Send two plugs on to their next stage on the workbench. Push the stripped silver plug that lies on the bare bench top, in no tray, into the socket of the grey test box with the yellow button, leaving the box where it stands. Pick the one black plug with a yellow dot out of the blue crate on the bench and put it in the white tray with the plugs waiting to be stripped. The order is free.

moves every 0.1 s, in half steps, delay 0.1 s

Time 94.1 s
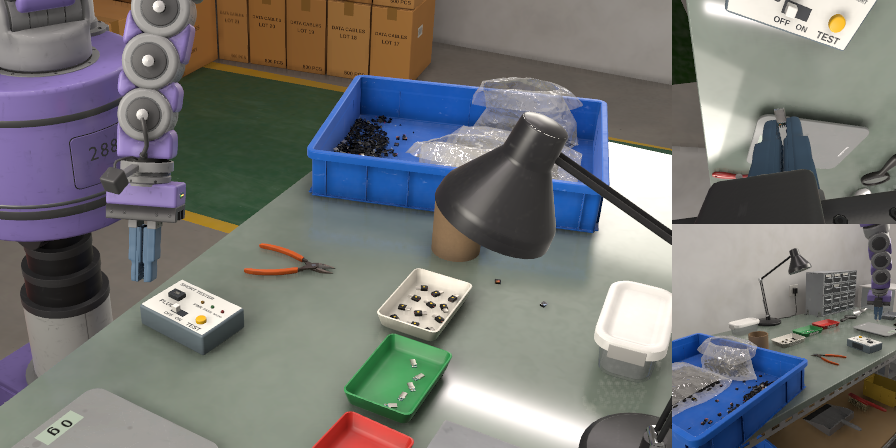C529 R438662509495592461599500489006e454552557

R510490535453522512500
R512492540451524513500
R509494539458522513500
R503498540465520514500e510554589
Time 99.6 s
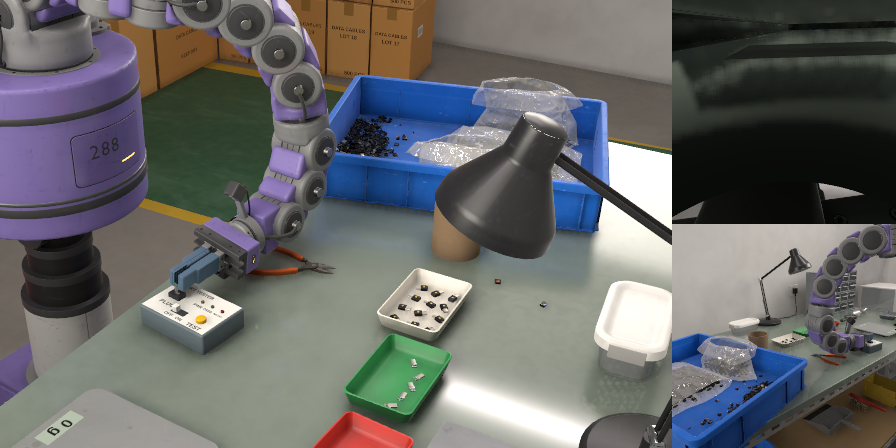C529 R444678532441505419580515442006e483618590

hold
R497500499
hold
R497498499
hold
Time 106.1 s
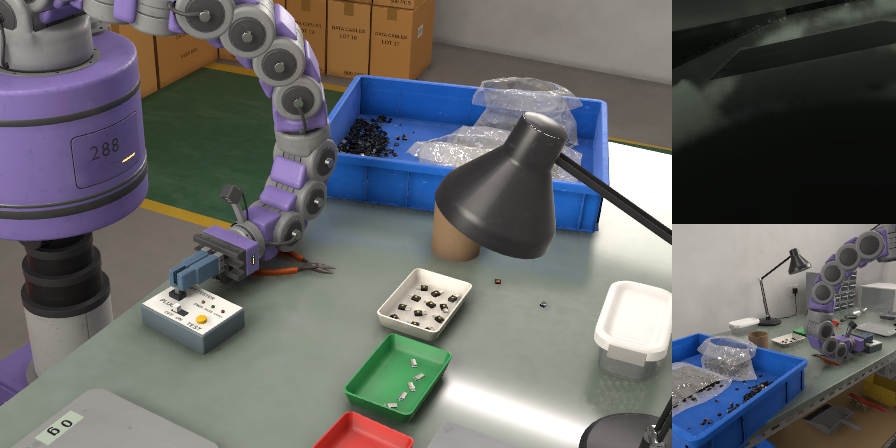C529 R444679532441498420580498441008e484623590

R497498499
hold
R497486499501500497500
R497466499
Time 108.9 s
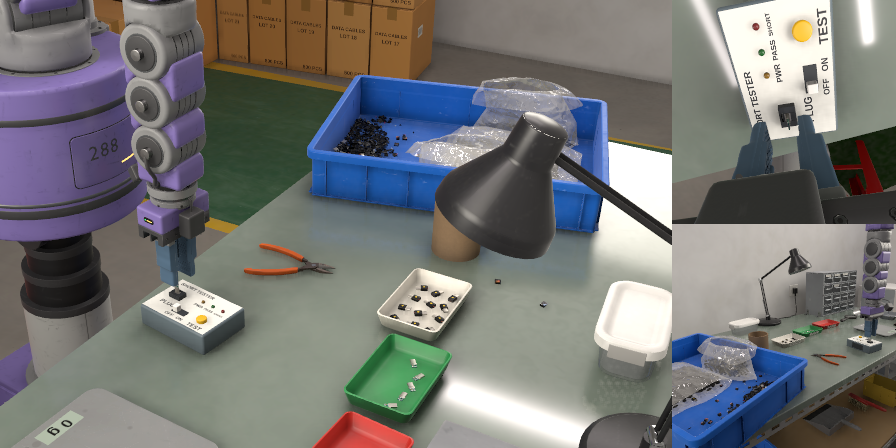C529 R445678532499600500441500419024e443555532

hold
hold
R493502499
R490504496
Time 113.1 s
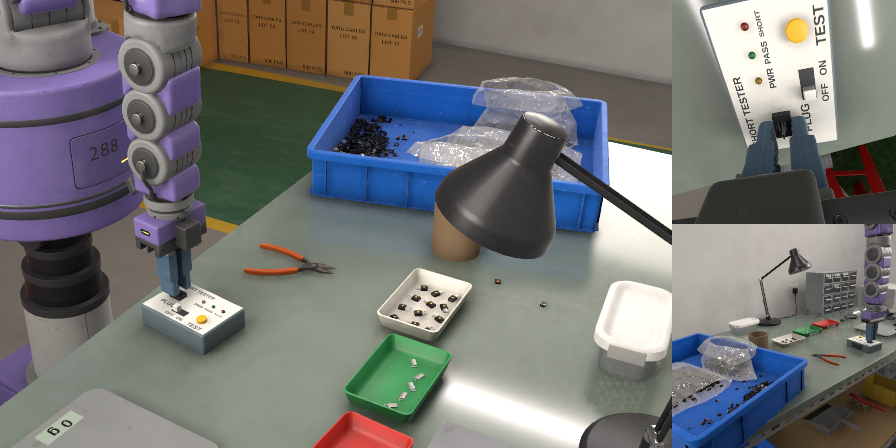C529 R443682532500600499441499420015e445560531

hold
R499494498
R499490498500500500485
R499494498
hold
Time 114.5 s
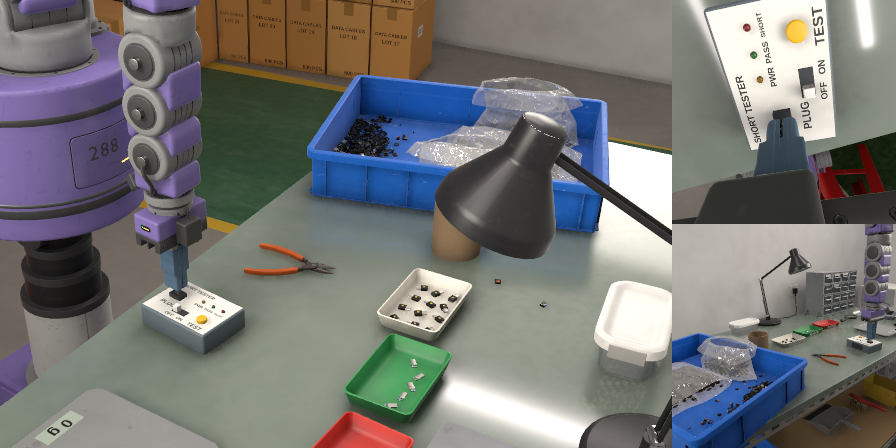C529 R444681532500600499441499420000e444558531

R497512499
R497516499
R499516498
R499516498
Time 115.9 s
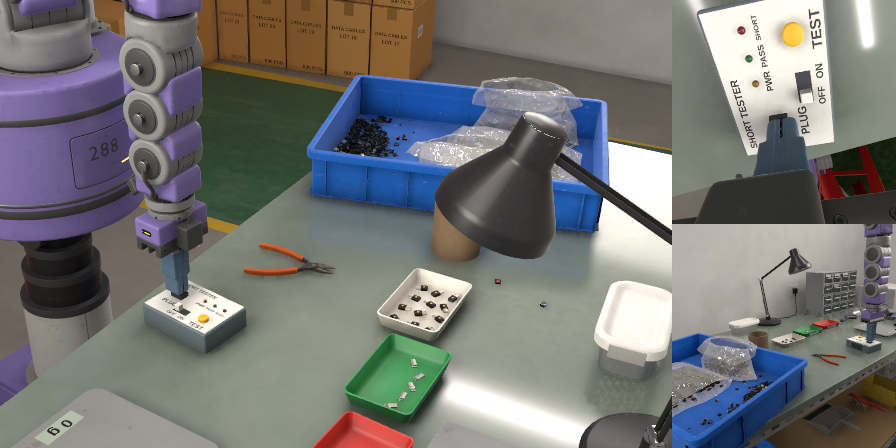C529 R444682532500600499441499420001e445560531

hold
hold
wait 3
R498498501
R498496501500500500483
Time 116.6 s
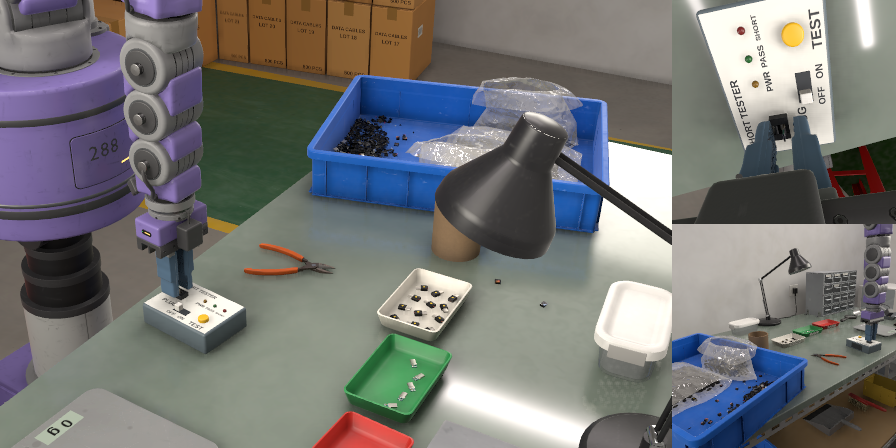C529 R444682532500600499441499420017e445560531

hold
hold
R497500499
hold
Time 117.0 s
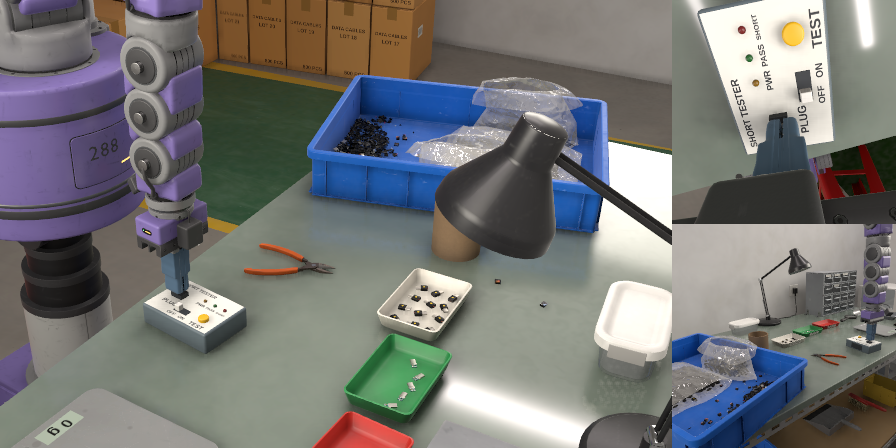C529 R444682532500600499441499420001e445559531

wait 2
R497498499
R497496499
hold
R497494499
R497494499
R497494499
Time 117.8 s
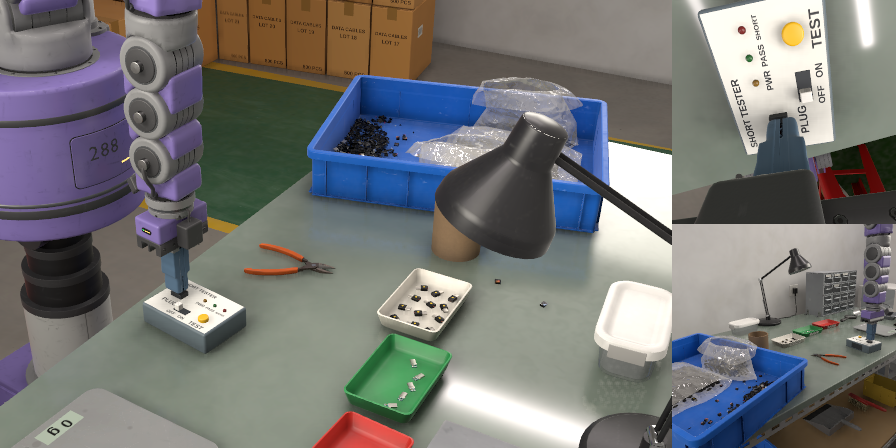C529 R444682532499600499441499420000e445559531

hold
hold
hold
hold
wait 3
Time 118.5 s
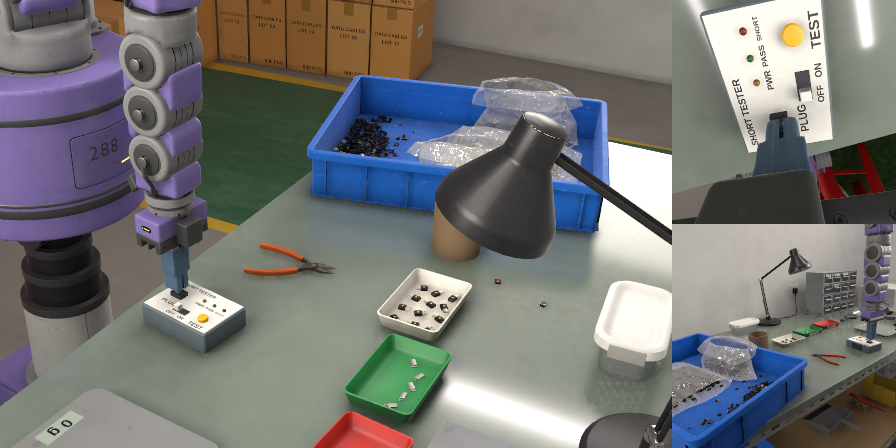C529 R444681532500600499441499420002e444558531

hold
R498498501500500500514
hold
hold
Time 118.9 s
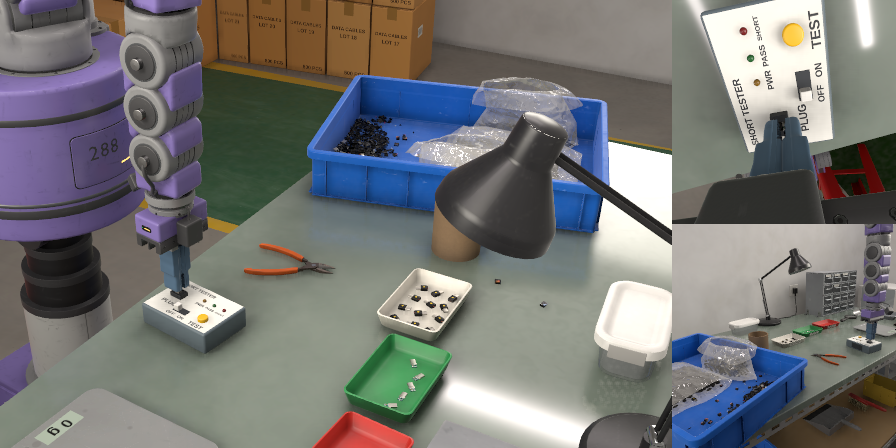C529 R444681532499600499441499420009e444558531

R497500499
R497502499
R497506499
R497508499
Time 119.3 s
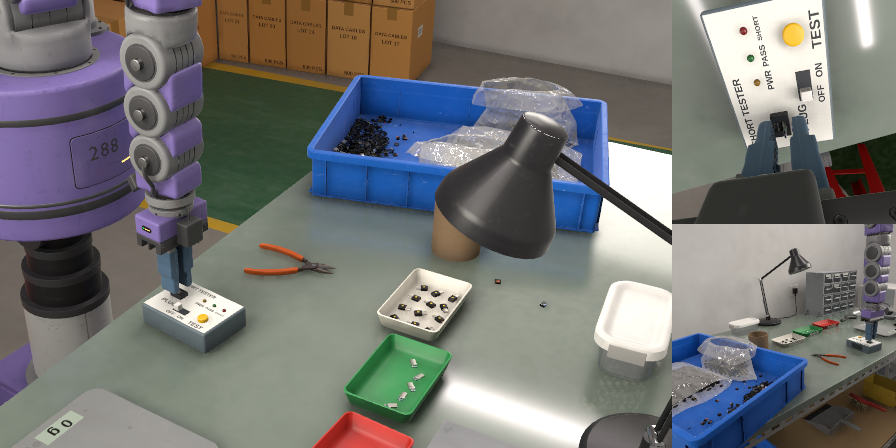C529 R444681532499600499441499420015e445558531

hold
hold
hold
R497498499499500498485
hold
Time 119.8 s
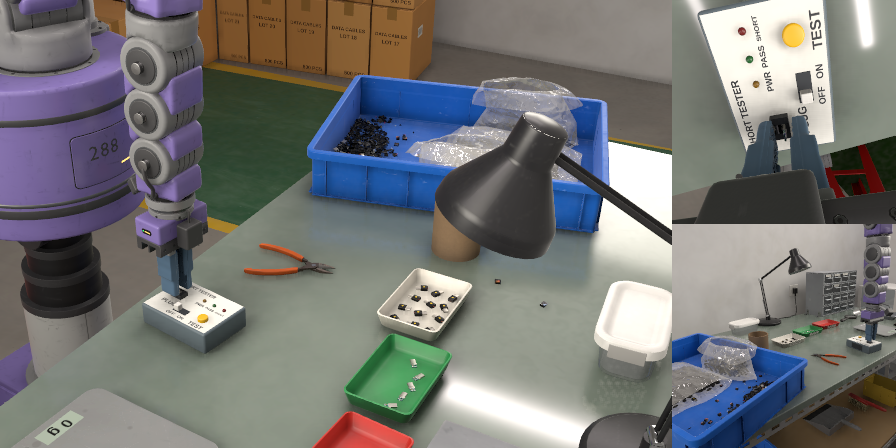C529 R444682532500600499441499420015e445560531

hold
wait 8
R497498499
R497496499
R497494499
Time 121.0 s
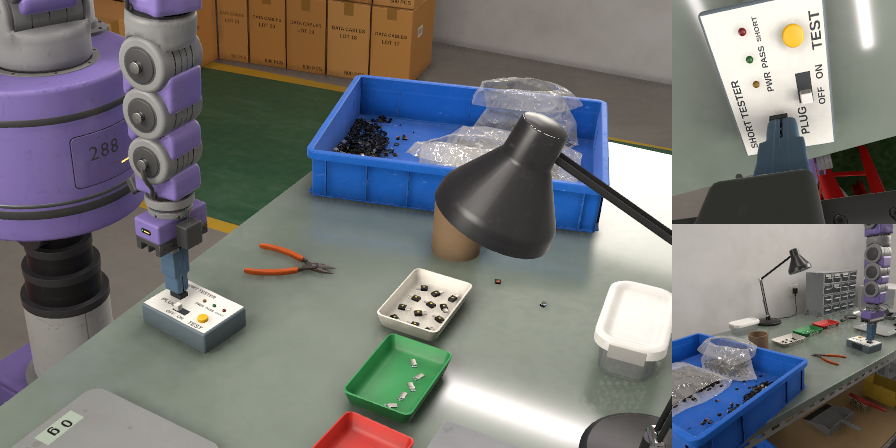C529 R444682532500600499441499420000e445559531

R497492499
hold
R497496499
hold
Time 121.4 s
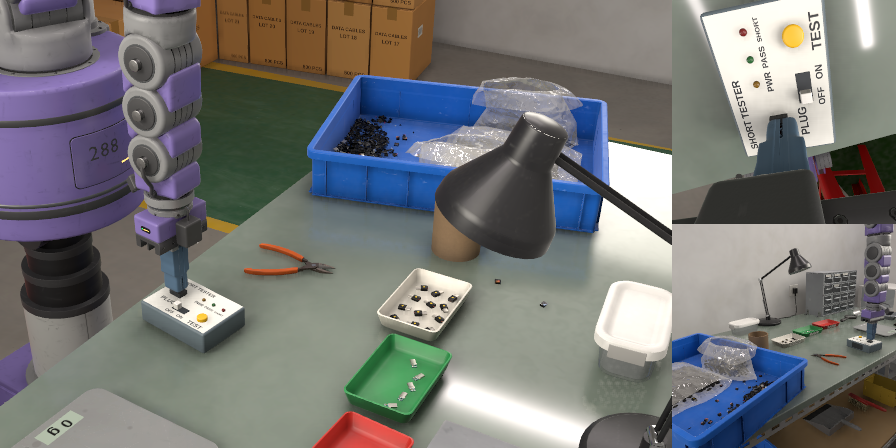C529 R444681532500600499441499420000e444559531

hold
R497498499504500505500
R497498499508500510500
R499498498508500510500
R501498497506500509500
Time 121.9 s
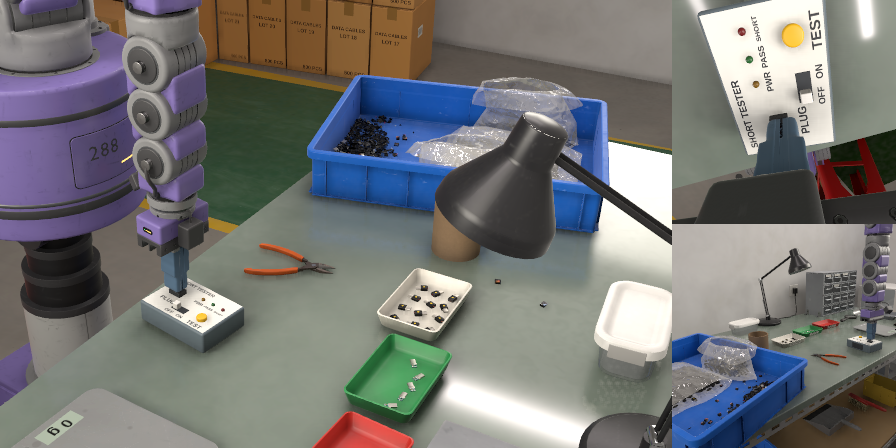C529 R444681532495600503441499420000e444558530

R498498501500500500500
R496500501494500490500
R494498500490500487500
R497496499488500486500
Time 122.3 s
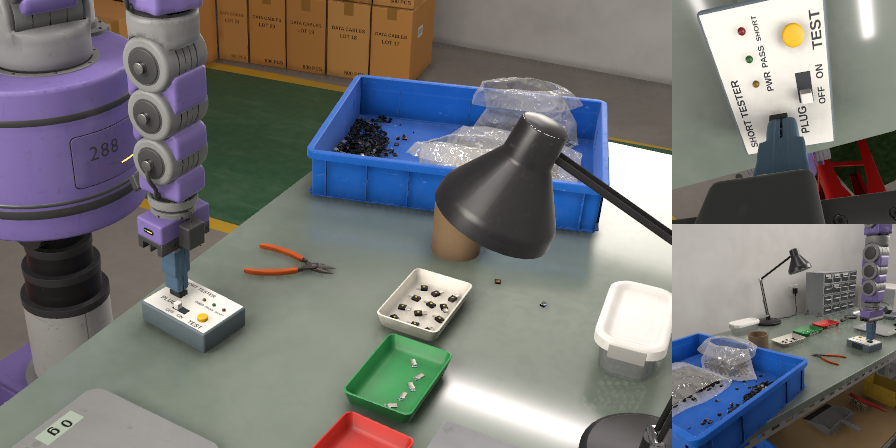C529 R444681532498600501441500420000e444559530

R497496499490500487500
R496498501494500490500
R497498499499500496500
R497496499505500507500
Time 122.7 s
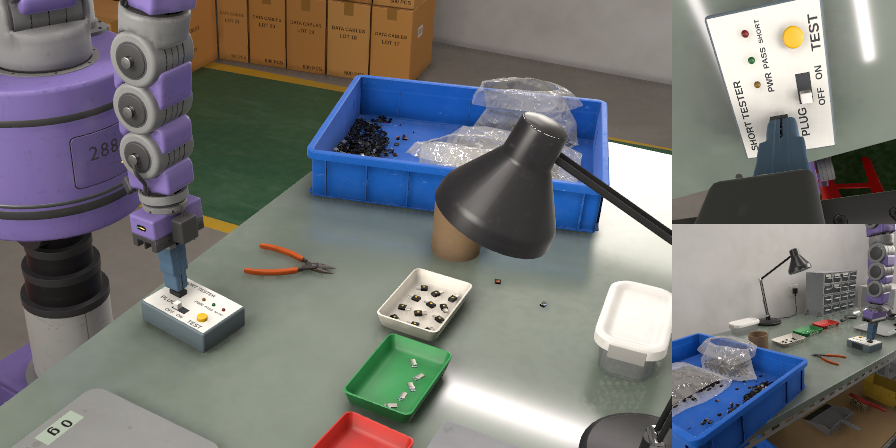C529 R444681532506600495441499419000e444559533

R499496496506500509500
R499498498505500507500
R496500501504500505500
hold
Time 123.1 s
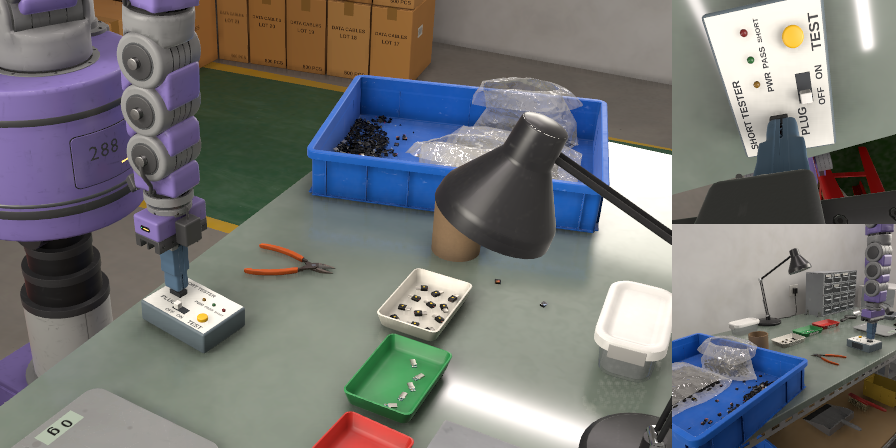C529 R444681532500600499441499420000e444558531

R497498499
hold
R497498499499500498500
R498498501495500493500
R498498501491500488500
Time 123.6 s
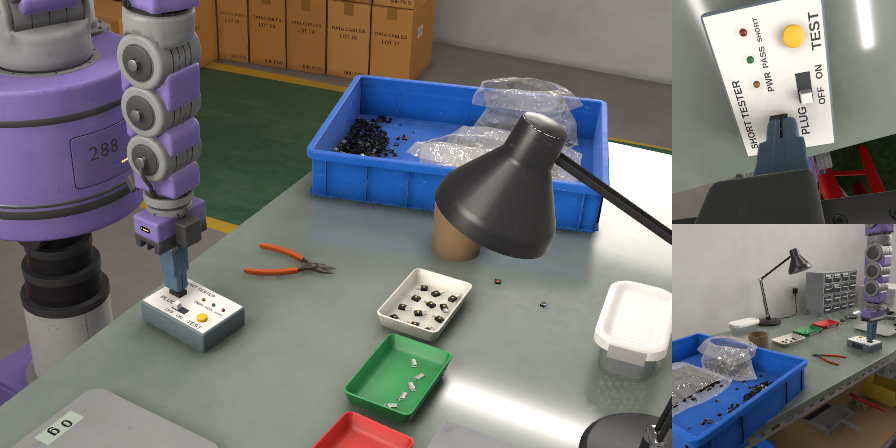C529 R444681532501600498441499420000e444558531

R496498501490500487500
R497498497490500485500
R497496497
hold
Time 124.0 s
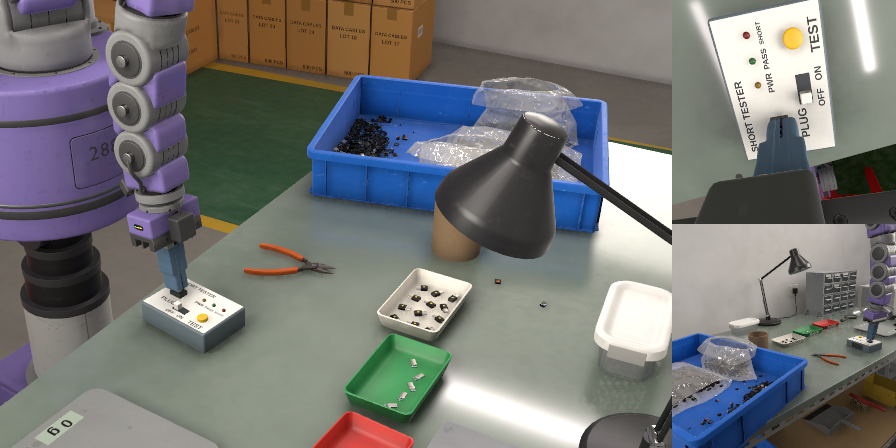C529 R444681532511599491441499420000e443560534

hold
hold
R498500501504500505500
R498498501509500512500
R499498498510500515500
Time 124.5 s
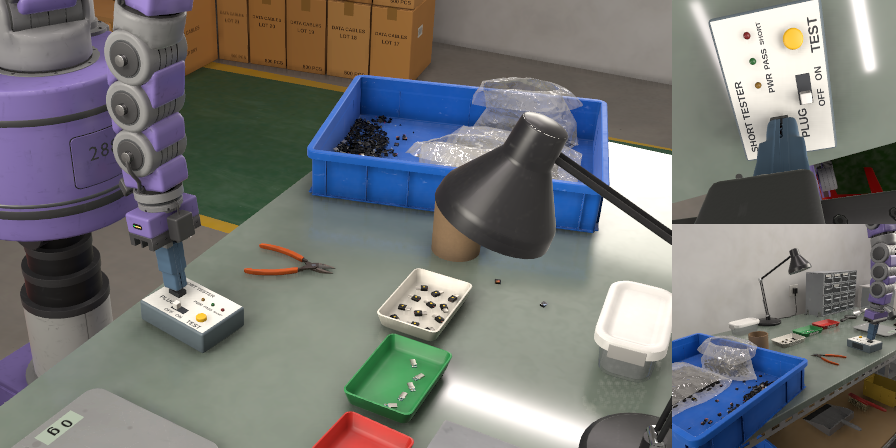C529 R444681532509599493441500419000e443559534

R501498497510500513500
R499498498510500513500
R497498499510500515500
R499498498510500515500
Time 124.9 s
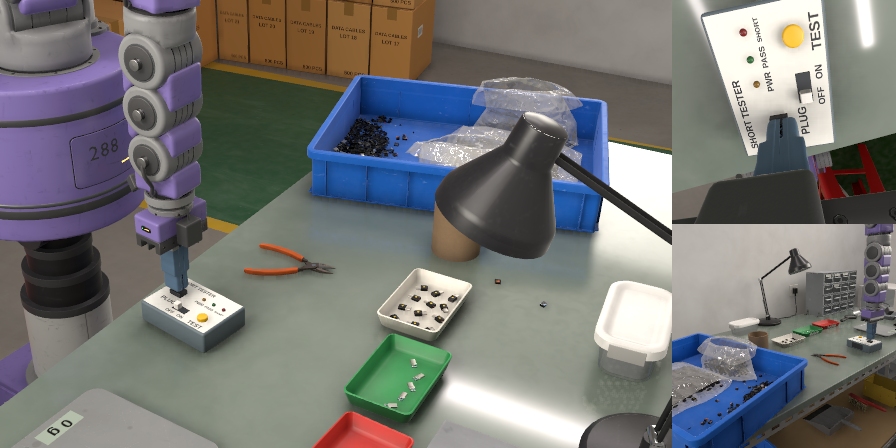C529 R444681532498600500441499420000e444558531

R501500497510500513500
R497500499507500508500
hold
hold
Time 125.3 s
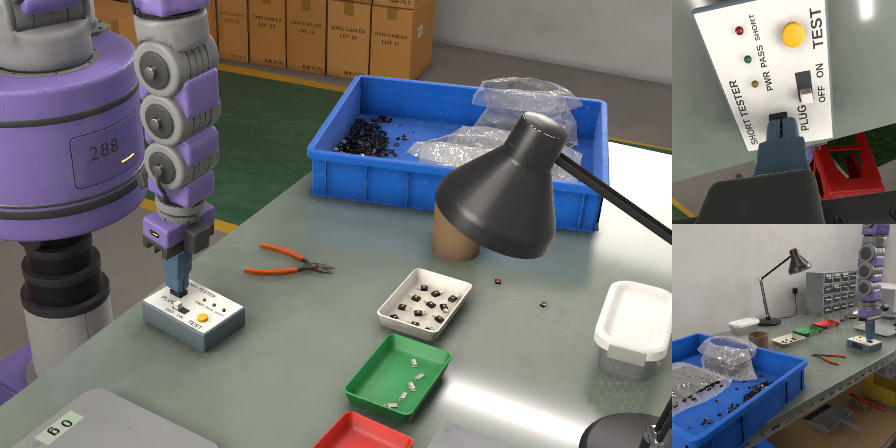C529 R444681532488599508441499419000e446559528

hold
R499500498495500493500
R499502498490500487500
R497502499490500485500
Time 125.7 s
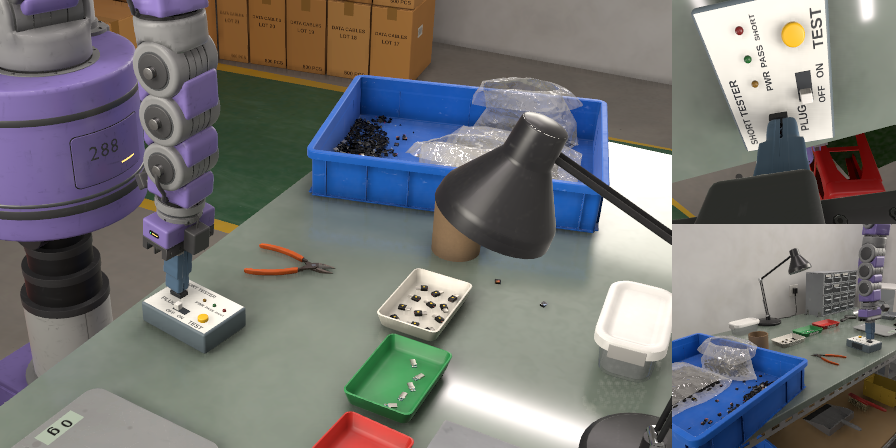C529 R444681532491599506441499419000e445559528

R496502500490500487500
R497500499493500492500
R497500499
hold
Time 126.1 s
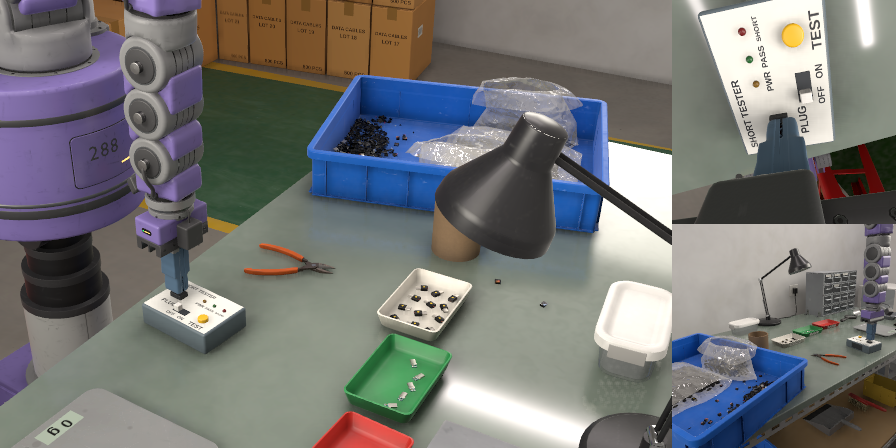C529 R444682532499600499441499419000e445559531

hold
R497500499502500499524
hold
hold
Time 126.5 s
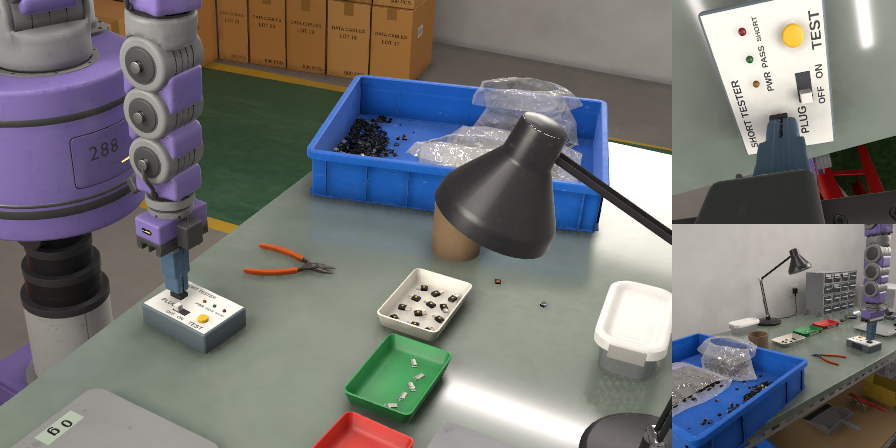C529 R444682532500600499441499419006e444559531

hold
hold
hold
R500500500499508498500
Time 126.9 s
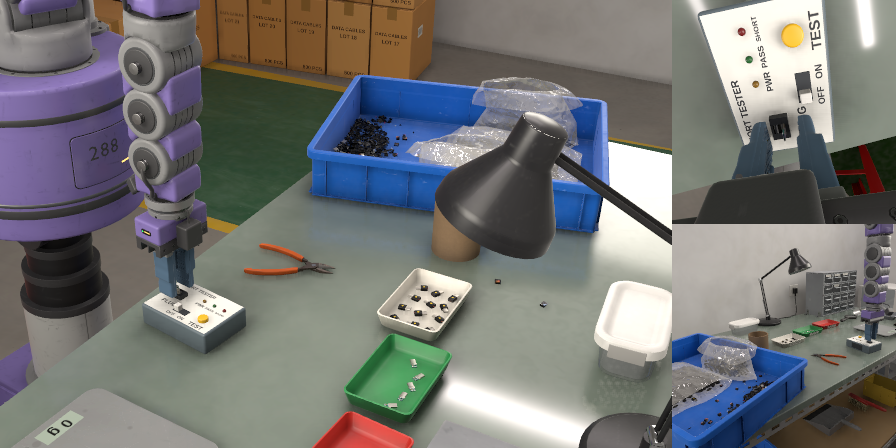C529 R444682532500600500441500419024e444559530

R500500500499522498500
R497500499500540500500
R496500500500560500500
R496500500500578500500
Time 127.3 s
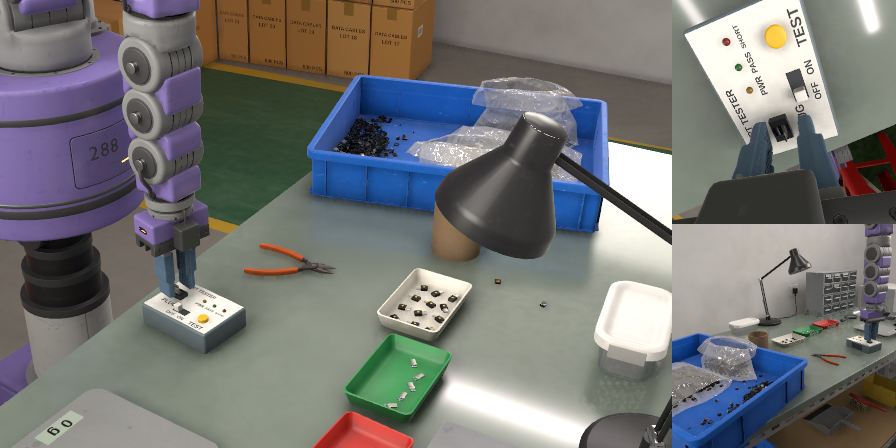C529 R444682532500600499424500435024e444559530

R497500499500588500500
R497502499499592498500
R498502501499592498500
R496500501500590500500
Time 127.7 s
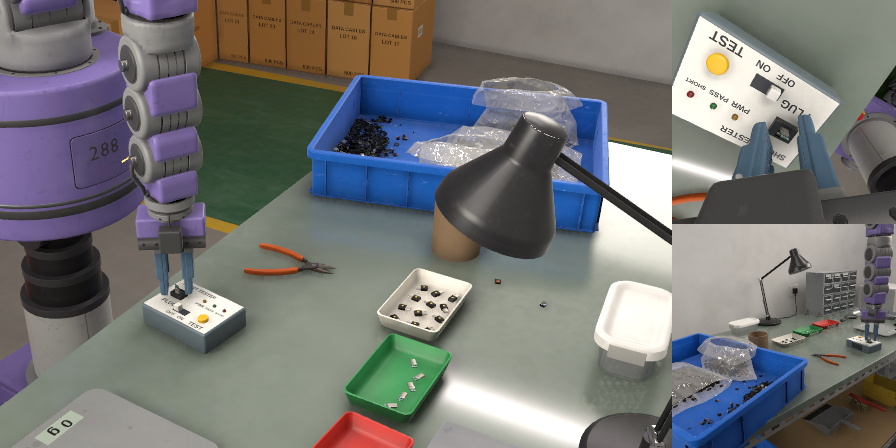C529 R444683532500600499400500497024e443560530

R497500499500584500500
R497500499499568498500
R497500499499548498500
R496500500500528500500
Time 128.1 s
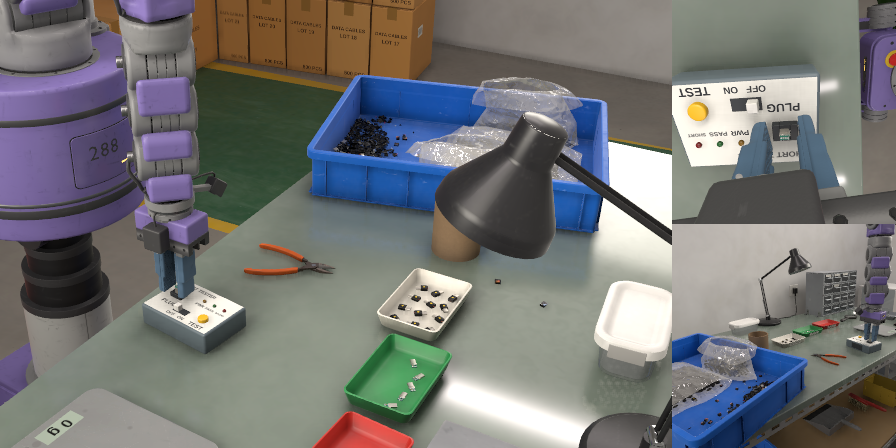C529 R444683532500600499415501552024e442560529

hold
hold
R498500501502502499489
R498500501503504501500
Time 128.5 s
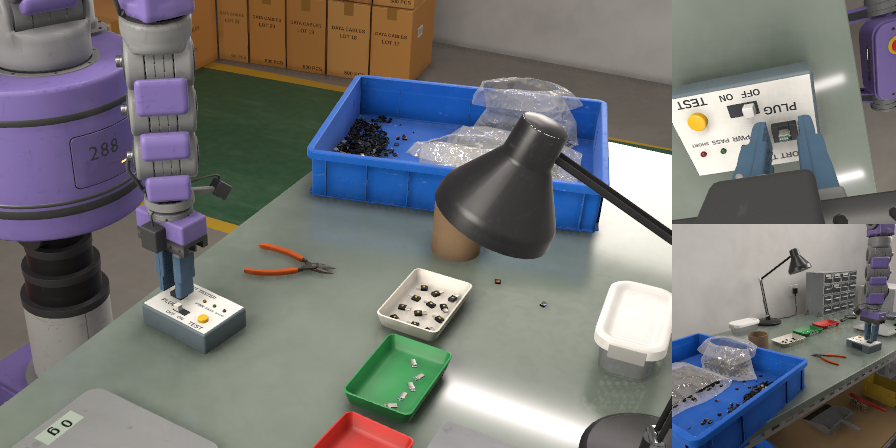C529 R444683532500600499420501560024e442560529

R498502501502504499500
hold
R497502497500500500500
R497504499
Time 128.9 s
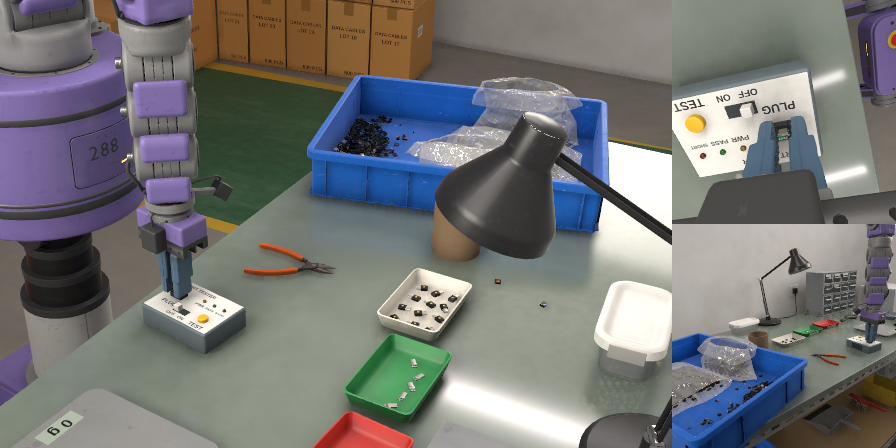C529 R444683532500600500421500562013e442561528

R497502499500500500487
hold
hold
hold
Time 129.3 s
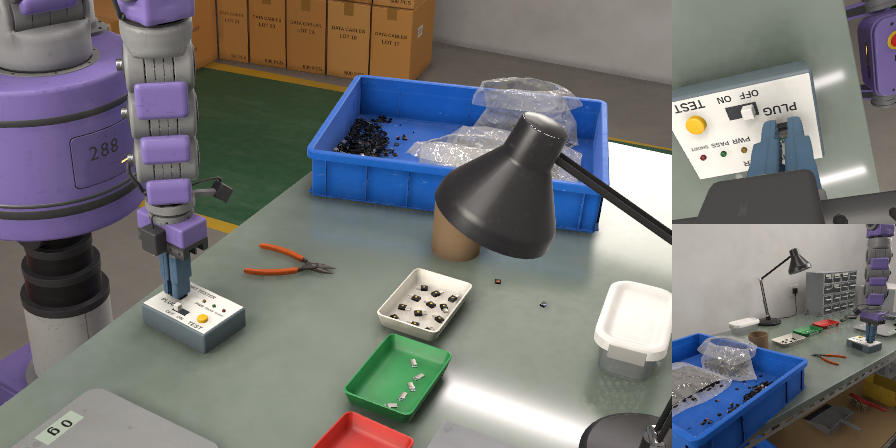C529 R444684532500600500421500561008e442561528

hold
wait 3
R497500499503500503500
R497500499505500507500
R497500497506500510500
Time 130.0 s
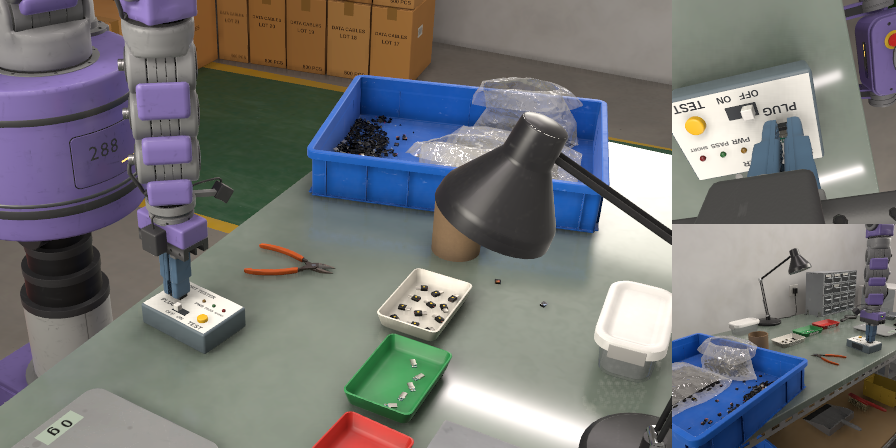C529 R444684532498600501421498561007e443561528

R497500499509500512500
R497500499511500511500
R496500501511500513500
R496500500510500515500
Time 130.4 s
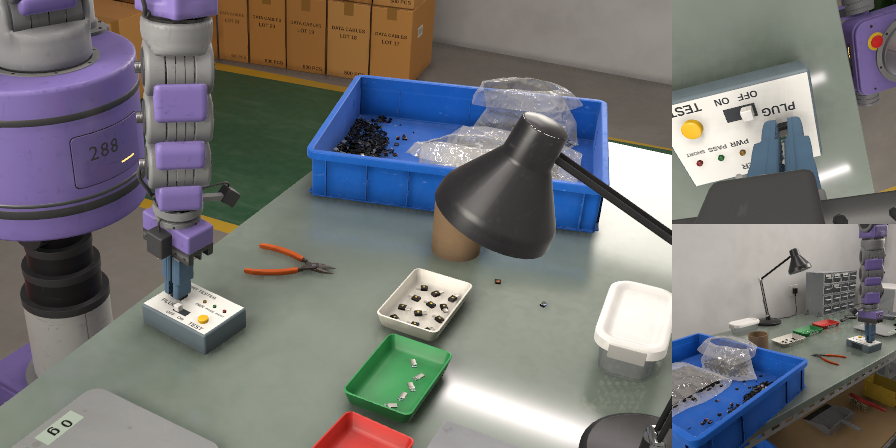C529 R444683532491599507422488561008e449561531

R496500500510500515500
R496500501512500514500
R496500501511500513500
R496500500506500509500
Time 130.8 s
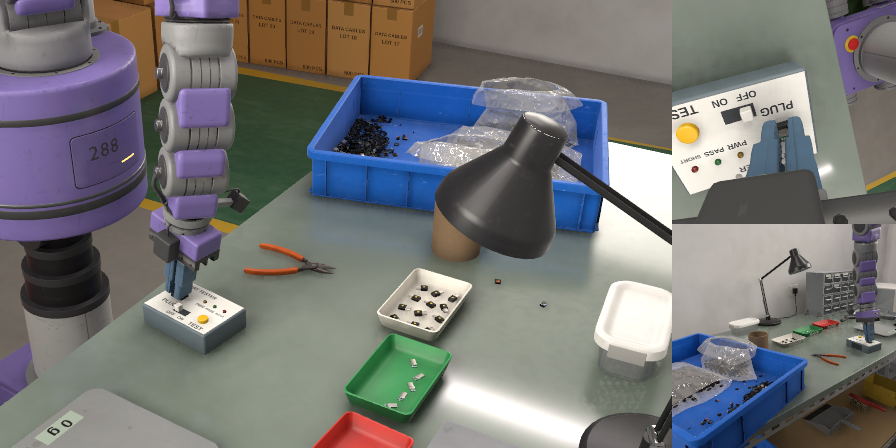C529 R444683532481597515423476559009e455563534

hold
hold
hold
R498500501500500500500
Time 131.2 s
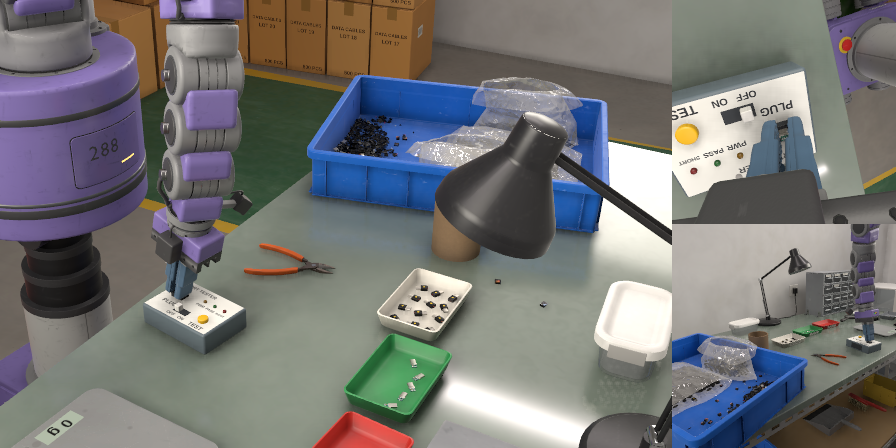C529 R444683532479597516424474559009e456564535

hold
hold
hold
R498500501500500500500
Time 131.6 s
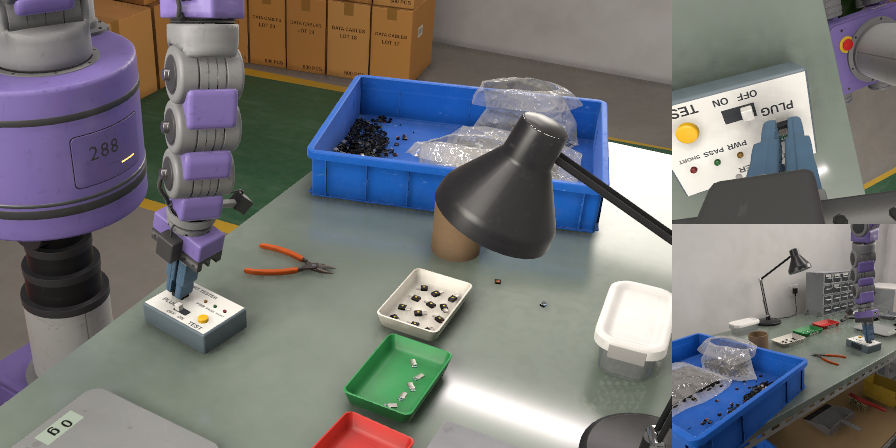C529 R444683532479597515424474559008e456564535

hold
hold
hold
R495500498500500500510
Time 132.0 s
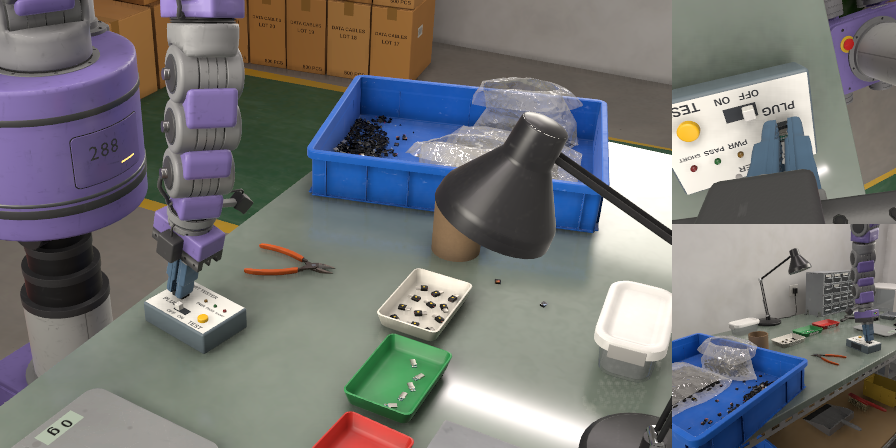C529 R445683532480597515423475559008e456564536

R495500498500500500506
R497498499
R497500499499500498500
R497498497495500493500
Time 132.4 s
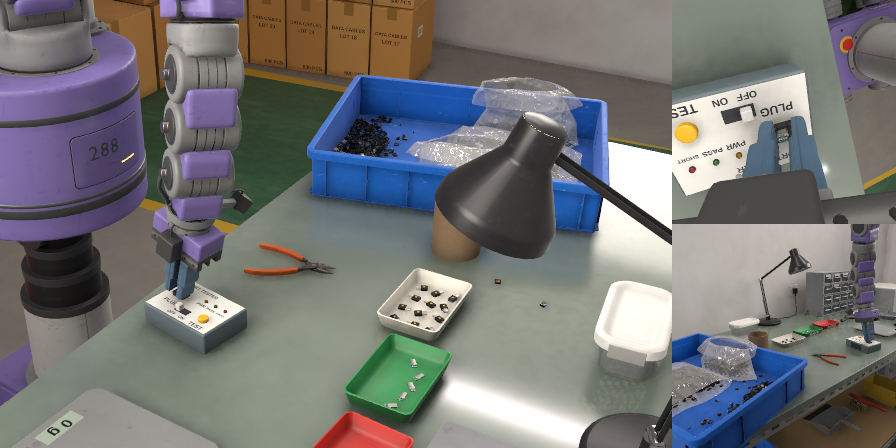C529 R445683532480597515423475559013e456564535

R496498495488500486500
R497500497483500479500
R497502499482500477500
R494502500482500477500
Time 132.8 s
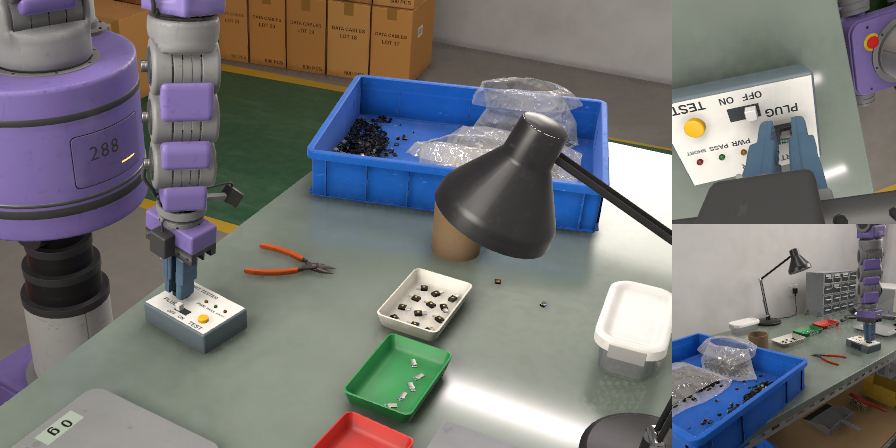C529 R445683532492600506421490561013e451561532

R498502501483500479500
hold
R498500501497498497500
hold
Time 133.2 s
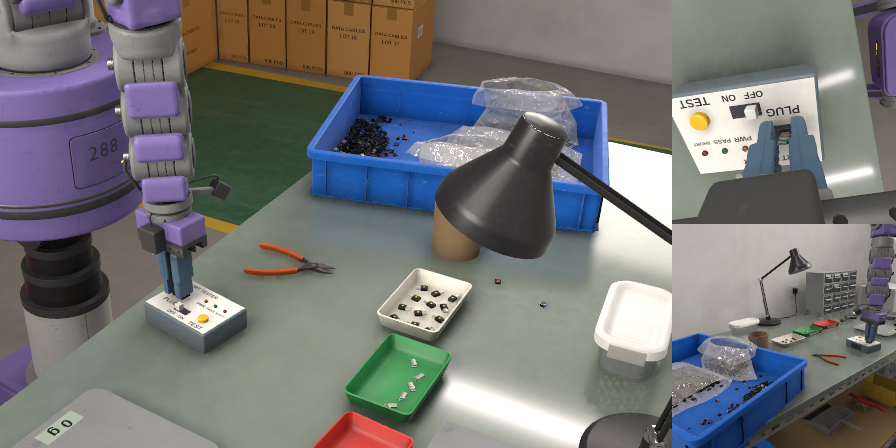C529 R445683532504600497421505561013e439561527

R496500501500500500500
hold
hold
R497498499500500500487
hold
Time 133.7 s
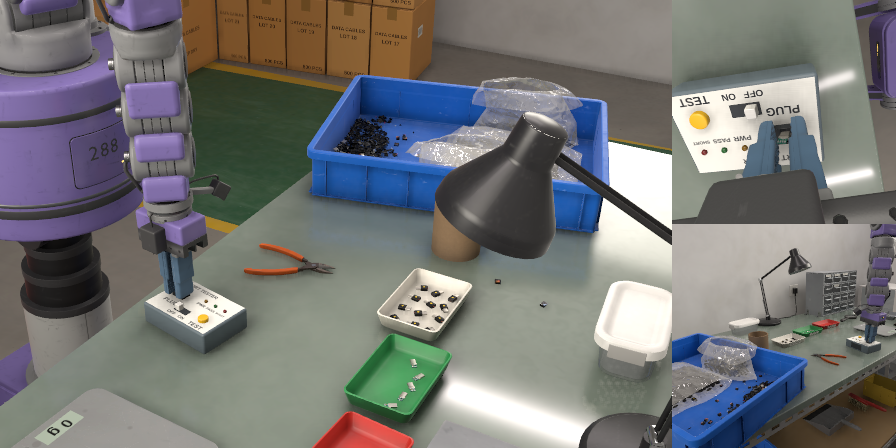C529 R445684532504600496421505560013e438561527

hold
hold
hold
R494502496
